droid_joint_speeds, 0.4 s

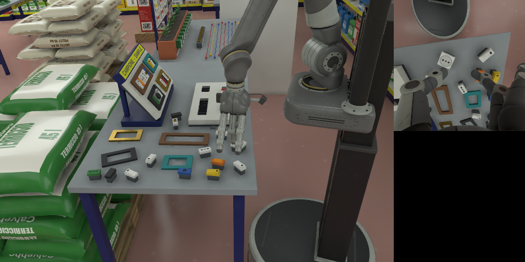R joints -31 10 10 140 -12 35 -60, 316 225 106, 0 1 -100, -8 100 1, 54, tips 0 -39 176, 30 125 157, 0 38 178, -30 125 157. Torso joints 822. Base. Camera 57 1186 773, 33 -77 -55, -94 -35 -7

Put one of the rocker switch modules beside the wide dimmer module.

[-0.14, 0.16, 0.23, -0.17, -0.05, 0.04, -1.13, 0.64, 0.000, 0.000, 0.000, 0.000, 0.000, 0.000, 0.000, 0.000, 0.000, 0.000, 0.000, 0.000, 0.000, 0.000, 0.000, 0.000]
